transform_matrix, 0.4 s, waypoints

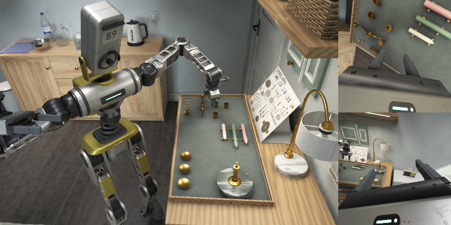R 260 -298 521, 69 72 -7, 69 -63 36, 110. L 216 513 213, -23 25 -94, 81 -49 -33, 50. Base. Camera 991 -391 983, -64 50 -58, 64 76 -6
right matrix: -0.210 0.689 0.694 0.260 0.295 -0.632 0.717 -0.298 0.932 0.355 -0.070 0.521; gripper: 0.110
left matrix: 0.542 0.807 -0.233 0.216 0.836 -0.490 0.247 0.513 0.085 -0.328 -0.941 0.213; gripper: 0.050
base: 0.000 0.000 0.000

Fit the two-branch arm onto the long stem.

right matrix: -0.210 0.688 0.694 0.260 0.295 -0.632 0.716 -0.297 0.932 0.355 -0.070 0.521
left matrix: -0.065 0.957 -0.283 0.134 0.946 0.150 0.288 0.566 0.318 -0.249 -0.915 0.175
